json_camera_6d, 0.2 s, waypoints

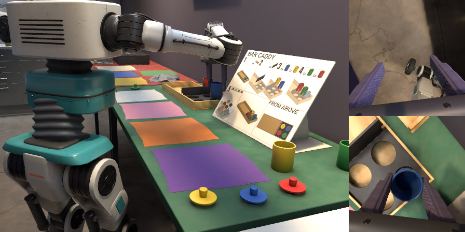R 193 -132 1391, 9 88 46, 86 17 -49, 54. L -624 -297 1432, -1 96 28, 98 -5 20, 90. Base. Camera 361, 1 -96 -29
{"right": {"position": [0.193, -0.132, 1.391], "rotation": [0.509, -0.440, 0.739, 0.855, 0.167, -0.490], "gripper": 0.054}, "left": {"position": [-0.624, -0.297, 1.432], "rotation": [-0.211, -0.275, 0.938, 0.978, -0.051, 0.204], "gripper": 0.090}, "base": [0.000, 0.000, 0.000]}

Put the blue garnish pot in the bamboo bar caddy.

{"right": {"position": [0.193, -0.123, 1.394], "rotation": [0.509, -0.441, 0.739, 0.856, 0.167, -0.490], "gripper": 0.050}, "left": {"position": [-0.624, -0.297, 1.432], "rotation": [-0.211, -0.275, 0.938, 0.978, -0.051, 0.204], "gripper": 0.090}, "base": [0.000, 0.000, 0.000]}
